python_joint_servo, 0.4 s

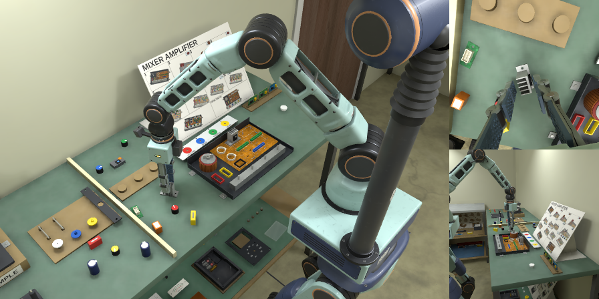R joints -27 40 0 97 0 42 -4, 490 242 907, 0 0 -100, 52 -85 0, 33. Torso joints 397. Base. Camera -274 790 1904, 51 -53 -68, -72 -70 1
arm.servo_j([-0.480, 0.706, 0.005, 1.701, -0.006, 0.734, -0.063])
arm.gripper.move(0.033)
torso.move(0.397)
base.move(0.000, 0.000, 0.000)

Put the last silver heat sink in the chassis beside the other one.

arm.servo_j([-0.480, 0.707, 0.006, 1.700, -0.006, 0.735, -0.064])
arm.gripper.move(0.000)
